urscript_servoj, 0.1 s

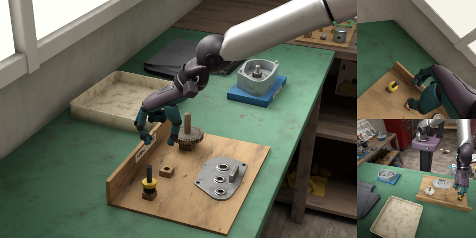R joints -78 57 -48 83 42 24 5, 511 446 138, 0 0 -100, 95 31 0, 36, tips 15 21 124, 23 72 125, 7 72 125, -10 40 66, -21 39 59. Torso joints 689. Camera -77 1358 770, 45 -76 -47, -86 -51 1
servoj([-1.3637, 0.9945, -0.8434, 1.4405, 0.7351, 0.4250, 0.0938])
rq_move(160)
set_thumb([0.015, 0.021, 0.124])
set_index([0.023, 0.072, 0.125])
set_middle([0.007, 0.072, 0.125])
set_ring([-0.010, 0.040, 0.066])
set_little([-0.021, 0.039, 0.059])
set_torso([0.689])

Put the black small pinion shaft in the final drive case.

servoj([-1.3876, 1.0940, -0.8728, 1.3213, 0.7528, 0.4679, 0.1669])
rq_move(159)
